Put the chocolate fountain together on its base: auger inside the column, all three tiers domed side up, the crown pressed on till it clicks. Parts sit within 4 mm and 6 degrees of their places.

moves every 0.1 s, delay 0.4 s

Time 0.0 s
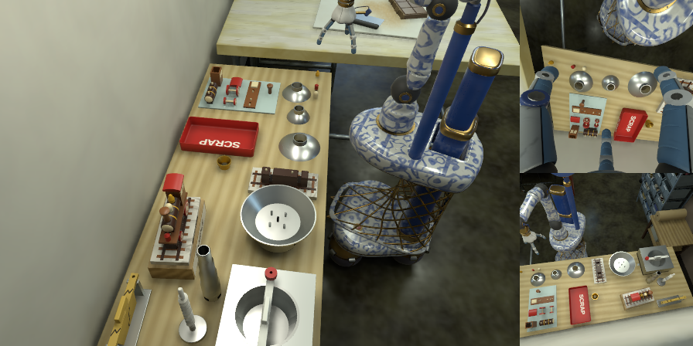C548 R576713614500600500454500411142t500418647i571541647m429541647e647658575

hold
R500496500t500506500i495497500m505497500
R500490500t500512500i490494500m510494500
R500487500t500511500i490494500m510494500
R500486500t500509499i491495499m509495499
R501489500t500506500i491495500m509495500
Rt500505500i490495500m510495500
R500499500t500506500i490494500m510494500
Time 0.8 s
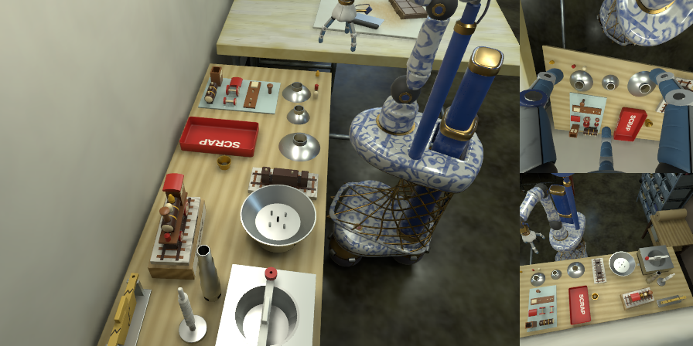C548 R576709614500600501454500411126t500429647i562535647m438535647e647657575

Rt500507500i490494500m510494500
Rt500508500i490494500m510494500
Rt500508500i490494500m510494500
R500497500t500508500i490494500m510494500
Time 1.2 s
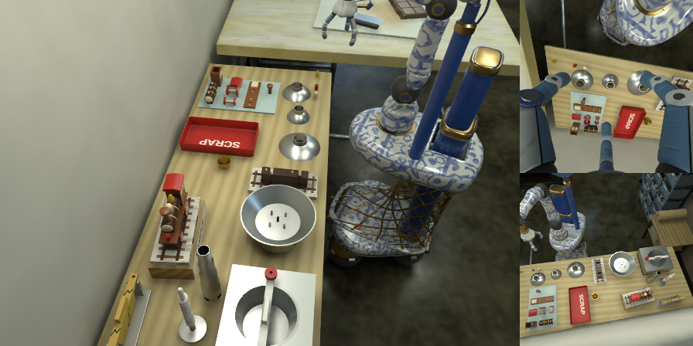C548 R576706614500600500454500411104t500436647i550529647m450529647e647657575

R500491500t500508500i490494500m510494500e500491500
R500483500t500508500i496497500m504497500e500482500
R500477500t500510500i495497500m505497500e500478500
R500475500t500512500e499479500
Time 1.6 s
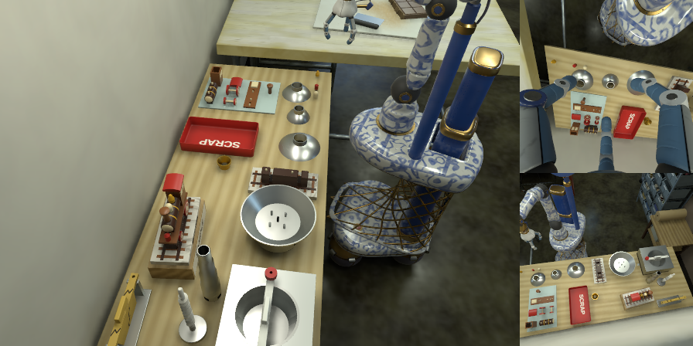C548 R576706614500600500454500411079t500446647i539522647m461522647e647657575

R500476500t500505499i493496498m507496498e499479500
R500479500t500516496i478487492m522487492e500479500
R500480501t500502500i500501500m500501500e500479500
R500479501t500506500i498499500m502499500e500479500
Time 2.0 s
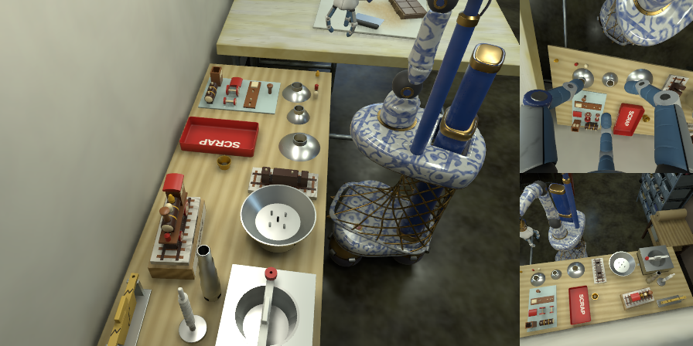C548 R576697614500600501454500411061t500458647i532518647m468518647e646649575

R500479500t500496502i511507504m489507504e500479500
R500481500e501479500
R500486500i506503501m494503501e502480500
hold
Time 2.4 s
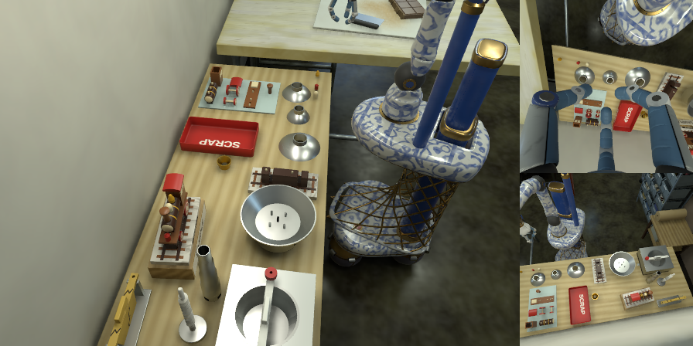C548 R576687614500600500454500411044t500466646i524514645m476514645e646640575

hold
hold
hold
hold
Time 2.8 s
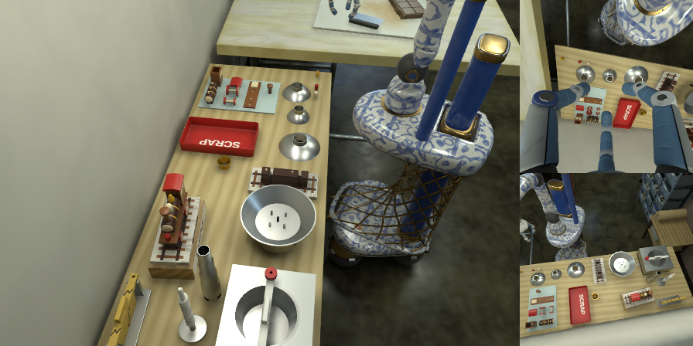C548 R576682614500600500454500411055t500464647i531518647m469518647e647632575

hold
B500502500
B499505501
B499508503
B498511504
B498514504
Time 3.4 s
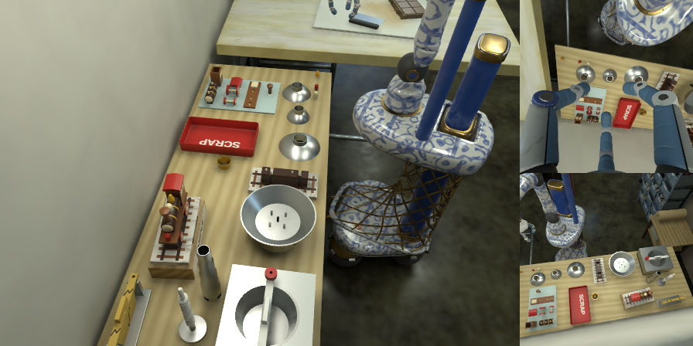C548 R576682614500600500454500411055t500464647i531518647m469518647e647633575

B497517505
B497521506
B497524507
B496527507
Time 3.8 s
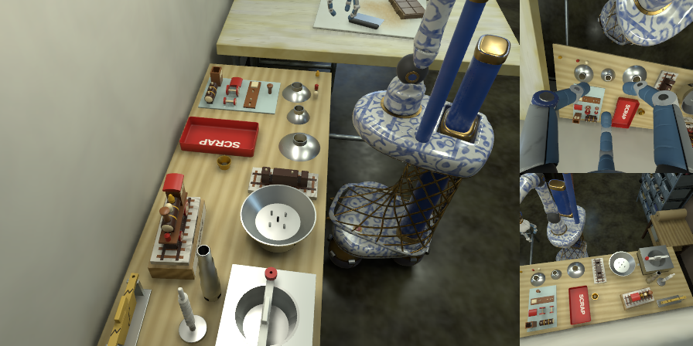C548 R574682609500600500455500411055t500464647i531518647m469518647e645633570

B495529508
B495532509
B495534510
B495537511
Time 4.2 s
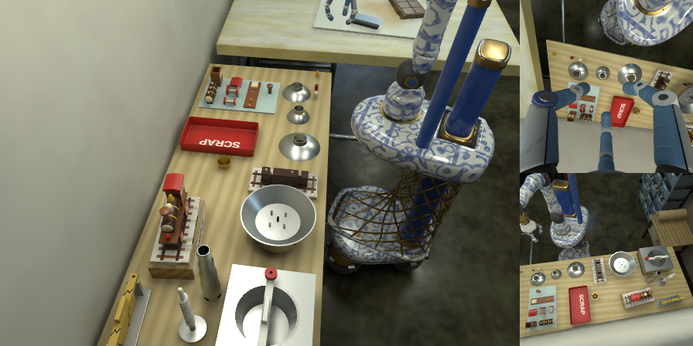C548 R570682599500600500457500410055t500464647i531518647m469518647e642633561

B494539511
B493541512
B493543512
B493545513
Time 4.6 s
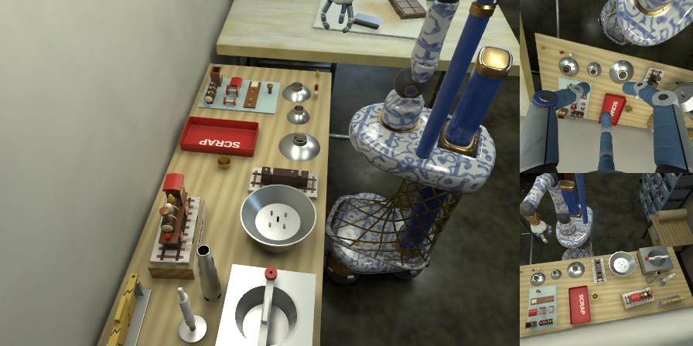C548 R565682583500600500459500409055t500464647i531518647m469518647e637633546

B493546513
B493547514
B493548514
B492549514
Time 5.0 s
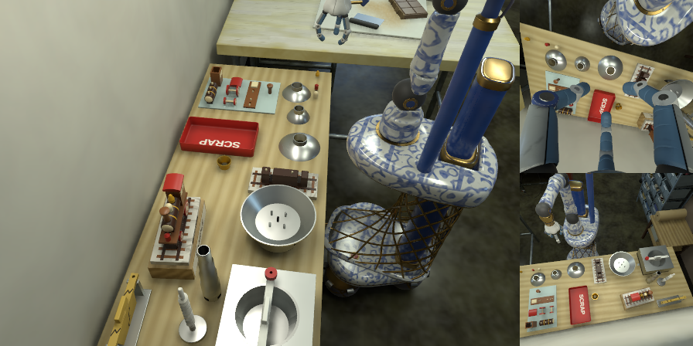C548 R558682562500600500462500407055t500464647i531518647m469518647e632633528

B492550514
B492550514
B492551515
B492551515
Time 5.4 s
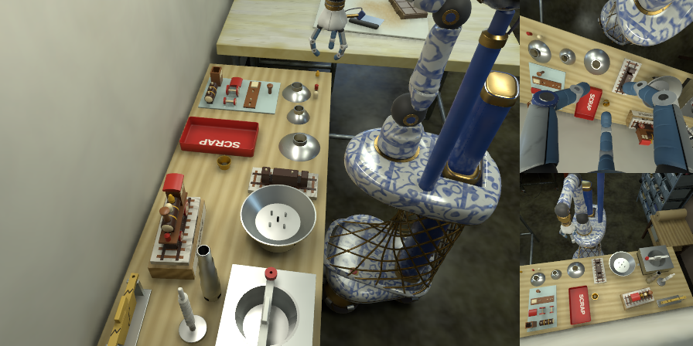C548 R552682538500600500466500406055t500464647i531518647m469518647e627633507

B493550514
B493549514
B492549514
B492549514
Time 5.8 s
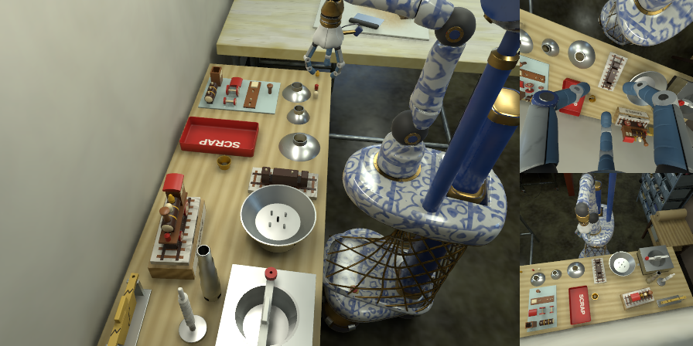C548 R546682512500600500471500404055t500464647i531518647m469518647e622633484

B492548514
B493546514
B493544513
B494543512
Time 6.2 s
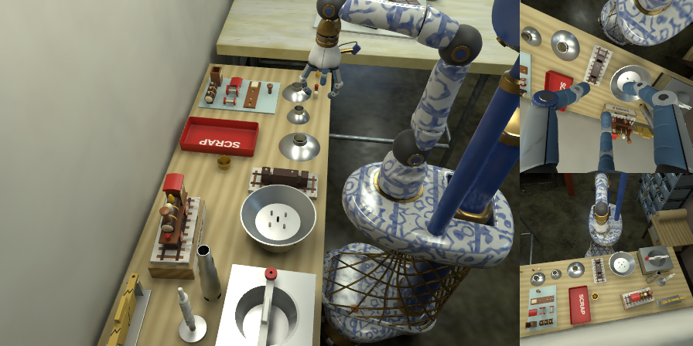C548 R542682487500600500475500403055t500464647i531518647m469518647e619633462

B494541511
B494539511
B494536511
B495534510
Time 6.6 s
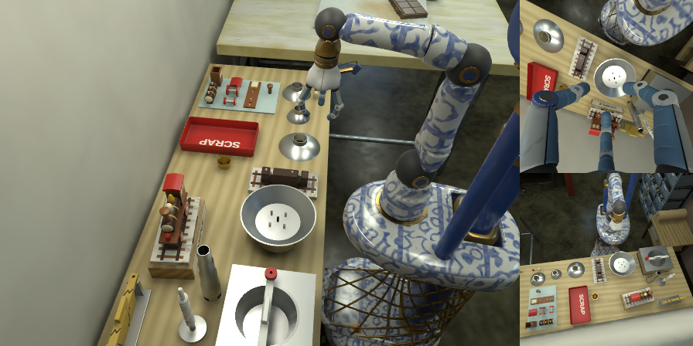C548 R539682464500600500479500402055t500464647i531518647m469518647e617633442

B495531509
B495529508
B496526508
B497523507
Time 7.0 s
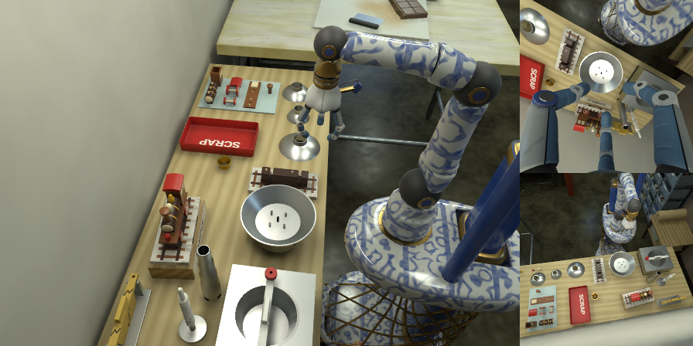C548 R537682444500600501482501402055t500464647i531518647m469518647e616633426

B497520506
B497518505
B498514504
B499511503
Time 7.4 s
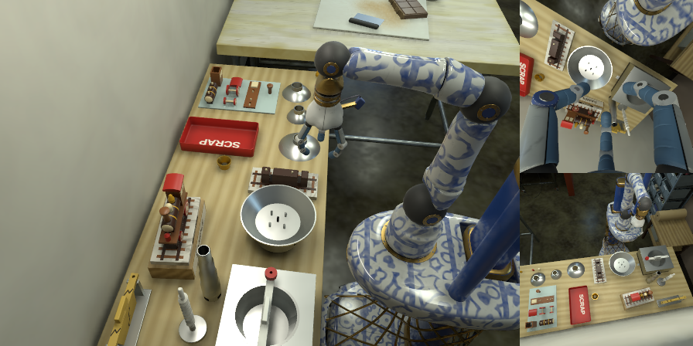C548 R536682429500600501484501401055t500464647i531518647m469518647e615633414

B499508502
hold
hold
hold
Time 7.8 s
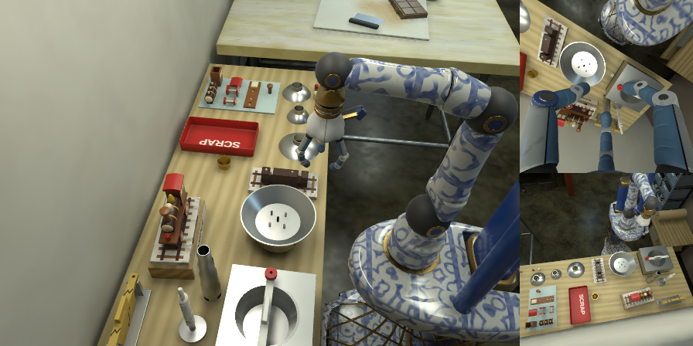C548 R536682420500600501486501401055t500464647i531518647m469518647e615633407

hold
hold
hold
hold
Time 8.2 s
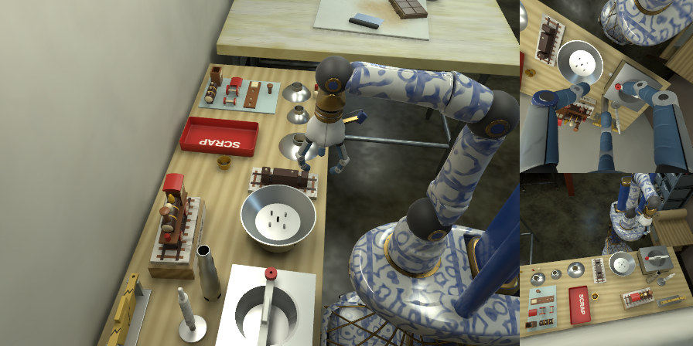C548 R536682419500600501486500401055t500464647i531518647m469518647e615633406

hold
R497500499500502500500
R491500498501506501500
R483501496501510501500
R476503493501515502500
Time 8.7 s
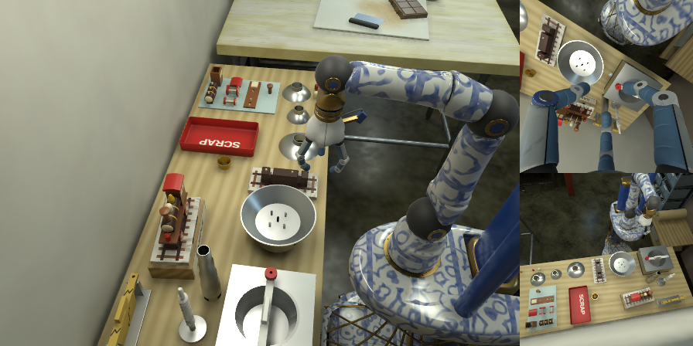C548 R536682419500600500486500401055t500464647i531518647m469518647e615633406

R469504491502519503500
R463505488502523503500
R458507485501526504500
R452511481500529506500
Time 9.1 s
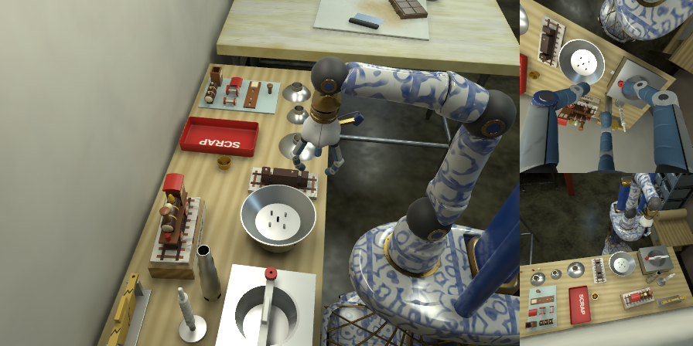C548 R530682418499600502475501403055t500464647i531518647m469518647e610632405

R450514477499532506500
R447517474498534507500
R445521470497536508500
R446524467495537508500
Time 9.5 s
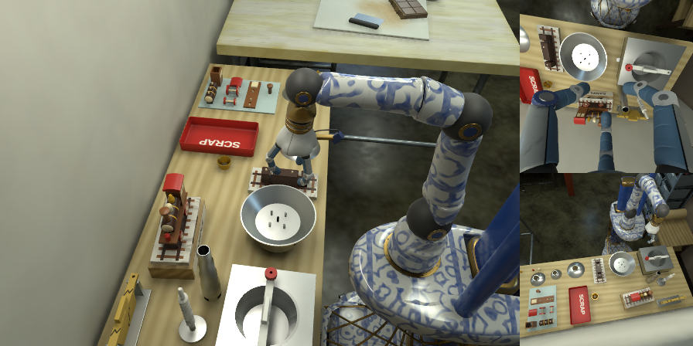C548 R513685412495600505442501419055t500464647i531518647m469518647e595633403

R448527464494537507500e459518489
R451530464493536507500e461520490
R453532463491536507500e464522489
R458532463490534506500e467523488
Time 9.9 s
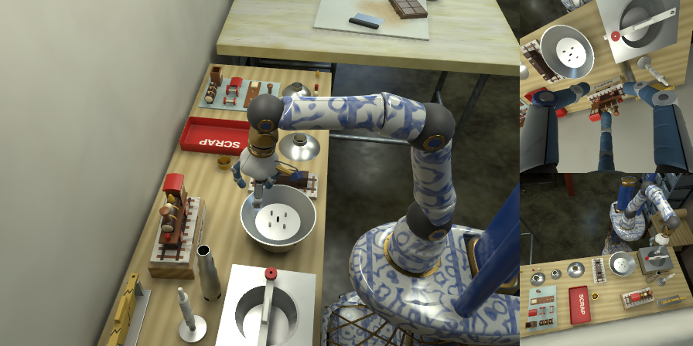C548 R490693400489599506409492459055t500464647i531518647m469518647e576639398

R464533464490532505500e471523488
R468532466490530505500e475523489
R473529469490527504500e479521491
R479525474491524503500e482518492
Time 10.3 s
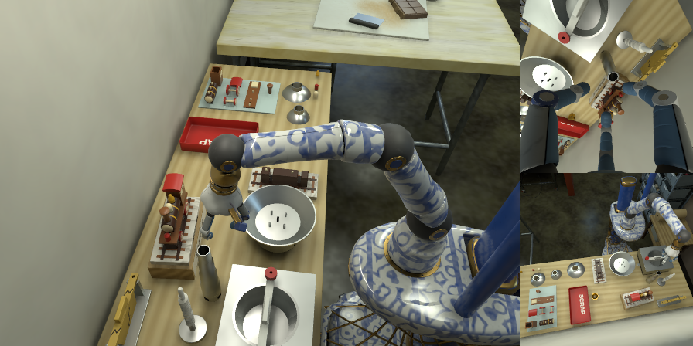C548 R469706383483599503402483513055t500464647i531518647m469518647e559649393

R483522478492520502500e486516494
R487517483494515501500e489513495
R492511488495510501500e493508497
R496506493497506501500
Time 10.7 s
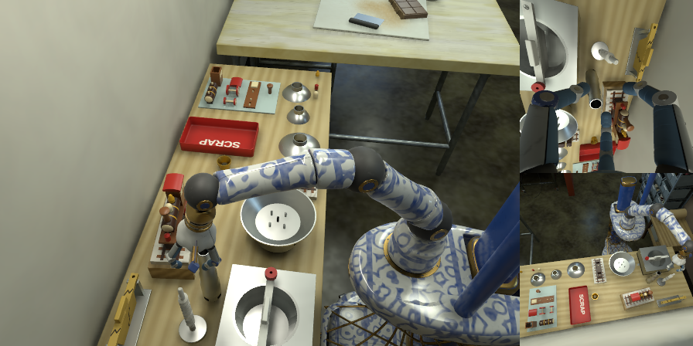C548 R457720369479598498418483555055t500464647i531518647m469518647e549659389

R499503498
hold
hold
hold
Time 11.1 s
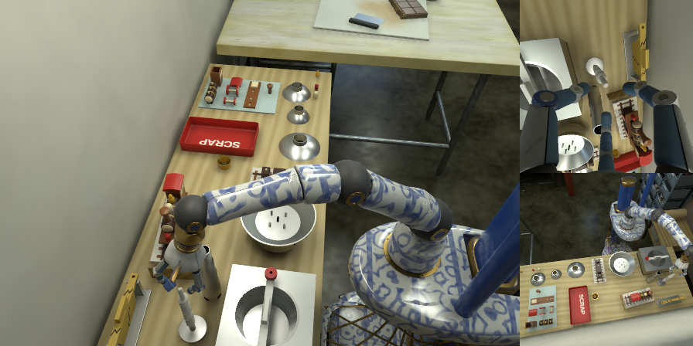C548 R452727362477597494432488572055t500464647i531518647m469518647e545664387

hold
R497507501t500503500i498499500m502499500
R494517502t500505500i496498500m504498500
R495533502t500505500i496498500m504498500
R497546501t500501500i498499500m501499500
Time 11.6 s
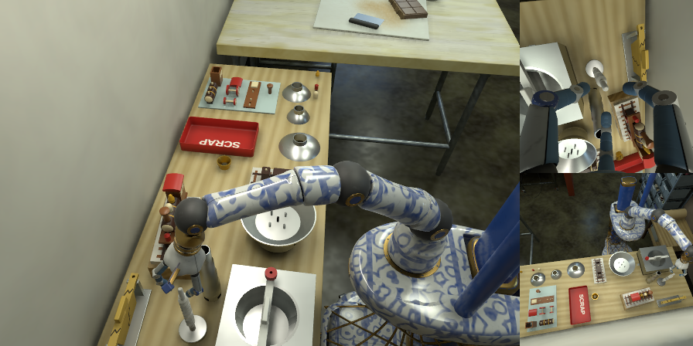C548 R452727362476597494432488573055t500464647i531518647m469518647e545663387

R499546501t500510497i488493496m512493496
R500539500t500501500i498499500m502499500
R501529500t500508498i491495497m509495497
R500519500t500497502i504502502m497502502
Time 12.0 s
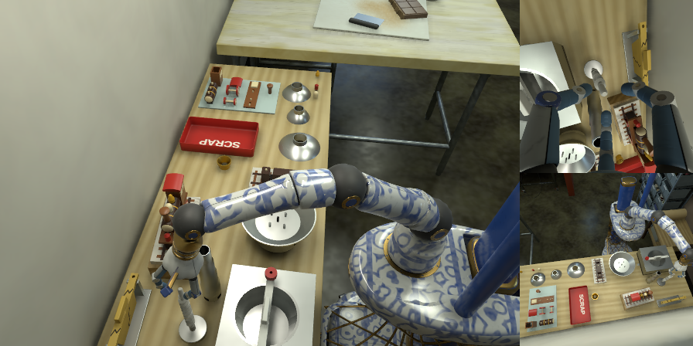C548 R450738362477597494432488572047t500469647i528516647m472516647e542667386

R500509500t500497501
hold
hold
Rm499501500
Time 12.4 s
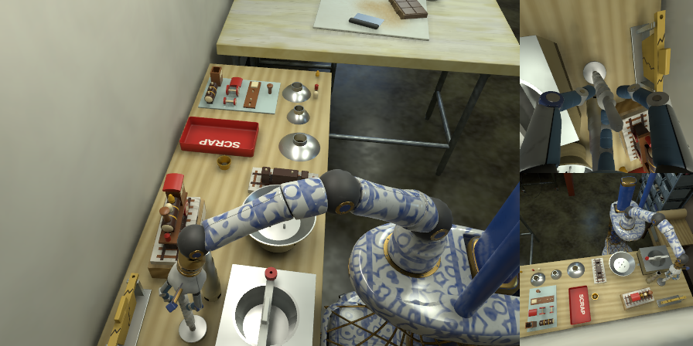C548 R450753362477597494432488572033t500475645i521512645m479512645e540670386

R500500501t500503500i497499500m503499500
Rt500505500i495498500m504497500
Rt500505500m504497500
Rt500505500i496497500m504497500
Rt500505500i496497500m505498500
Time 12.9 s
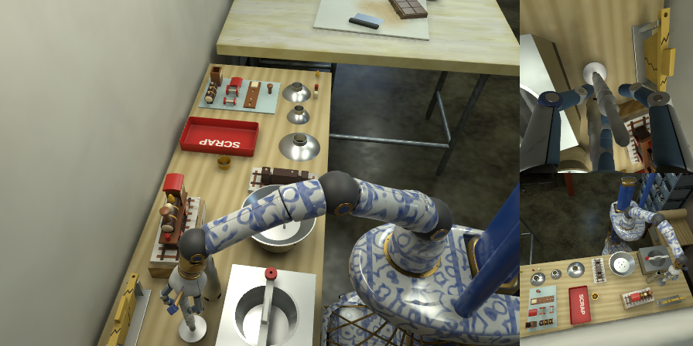C548 R450754362476597494432488572042t500471647i525514647m475514647e540670386

Rt500505500i496497500m505498500
Rt500505500i495497500m505498500
Rt500505500i495497500m505497500
Rt500504498i494497497m506496497
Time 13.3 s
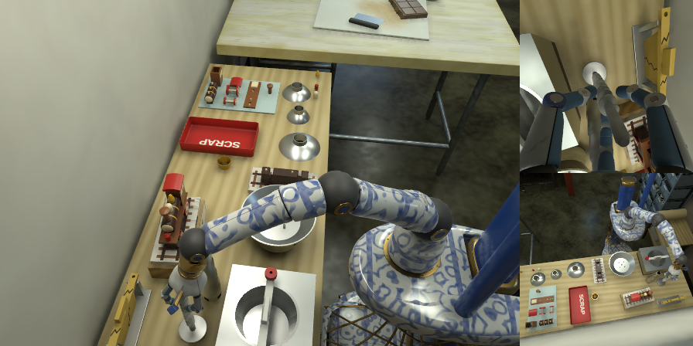C548 R450754363476597494432488572030t500477647i520512647m480511647e540670386

Rt500512494i484491491m516490491
Rt500519489i475486483m524486483
Rt500521488i474485482m526485482
R500498500t500520489
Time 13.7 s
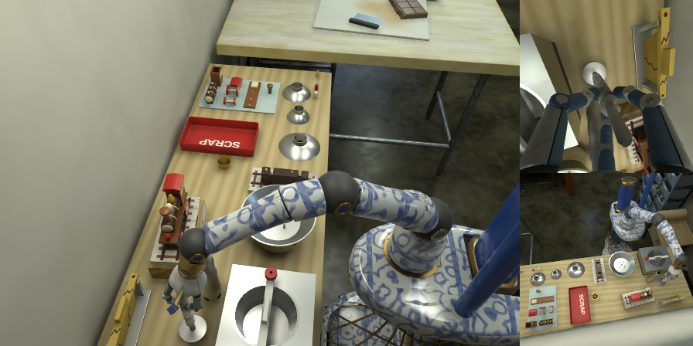C548 R450754363476597494432488572023t500481647i518510648m483510648e540670386

R500491500
R500483500
R501473500
R504465502
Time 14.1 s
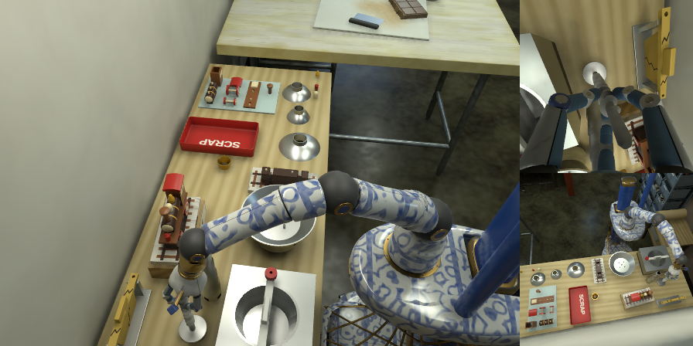C548 R450754363477597494432488572020t500482646i516509646m485509646e540670386

R511455507500501500500
R519449513500503500500
R528448519500505499500
R535451523500507499500
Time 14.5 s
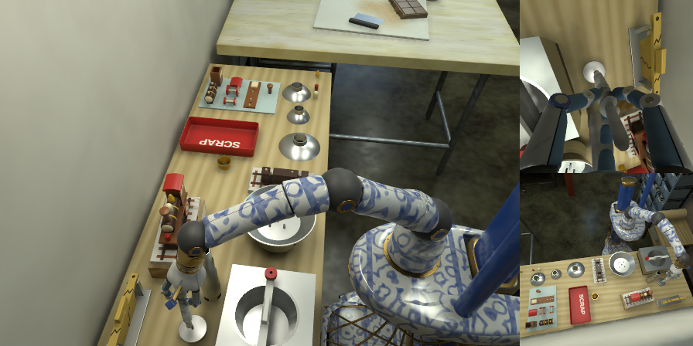C548 R450743363476597494432488572020t500482646i516509646m485509646e543667387

R540458527500509499500
R544465531500510498500
R544476538501511498500
R541485546501512498500
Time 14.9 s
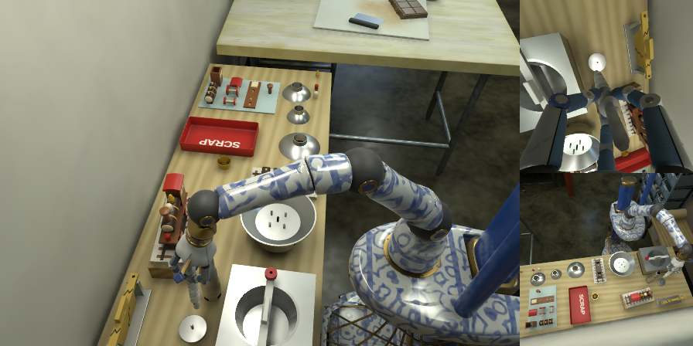C548 R461722370476597496437488577020t500482646i516509646m485509646e556652391

R537493551500512498500
R535497555500512498500
R533500557500511498500
R532502558500511498500
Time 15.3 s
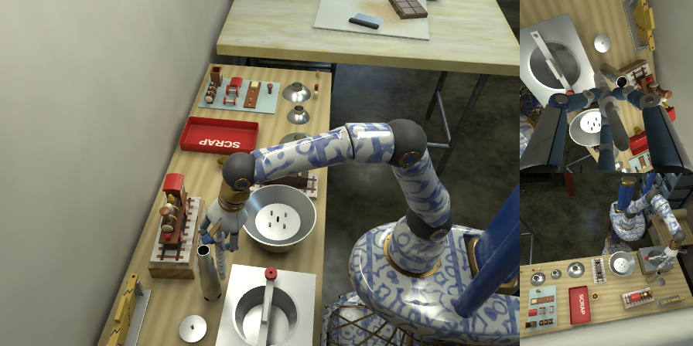C548 R479711387476597500450488586020t500482646i516509646m485509646e574640397

R531504557500512498500
R530506557501512499500
R530509556501511499500
R530512554500511498500
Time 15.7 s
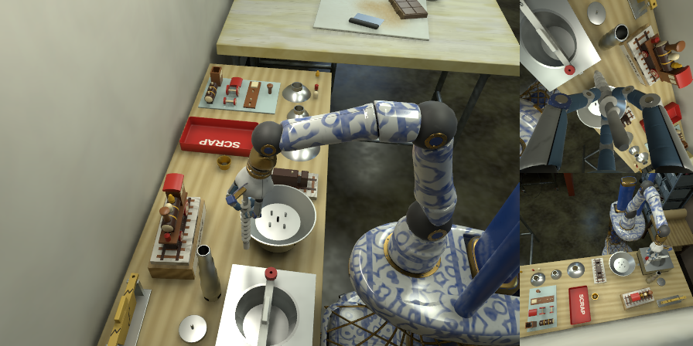C548 R493710411478598503465490593020t500482646i516509646m485509646e587635403

R526518547500511498500
R521523539500510499500
R513520526501507499500
R507513513
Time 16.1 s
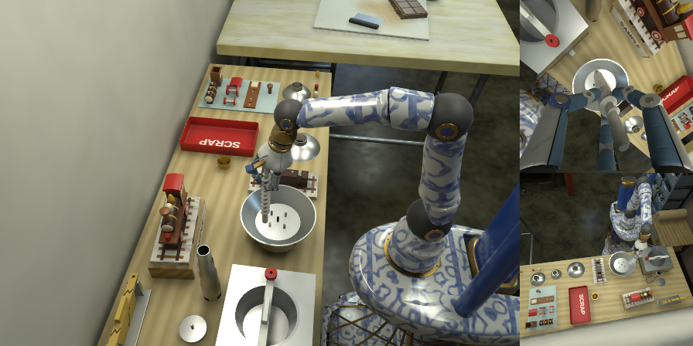C548 R506714435480598506481490598020t500482646i516509646m485509646e594634406

R503507505501501500500
R501503502500501500500
R501501501
hold
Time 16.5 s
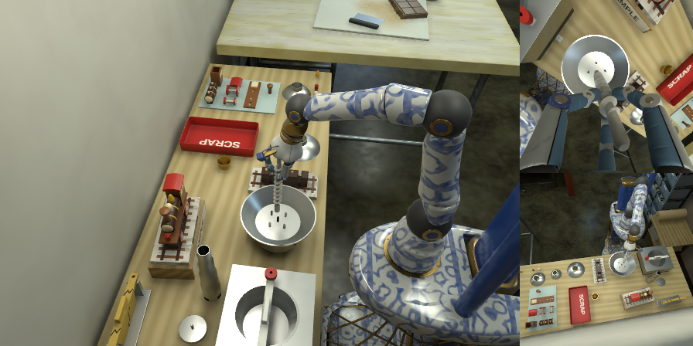C548 R512722448482598508491490599020t500482646i516509646m485509646e593634408

R500500500
hold
hold
hold
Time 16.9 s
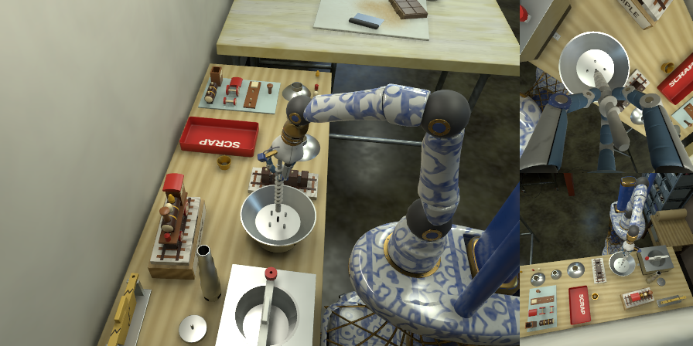C548 R513723448482598508492490599020t500482646i516509646m485509646e593634408

R501506500
R501513500
R501518500501500501500
R501519499
R501516499
R500512500
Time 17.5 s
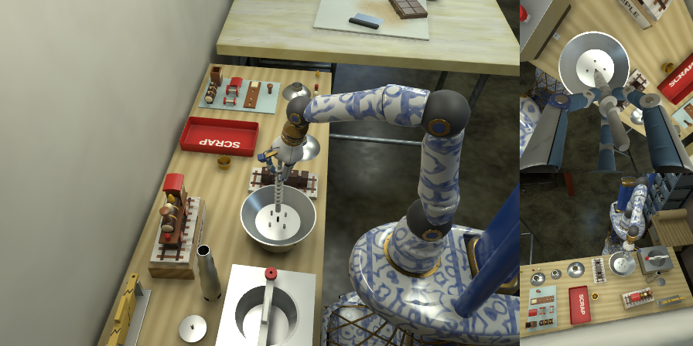C548 R513725448482598508492490599020t500482646i516509646m485509646e592634408

R500511500
R500512500
R500512500
R500510500
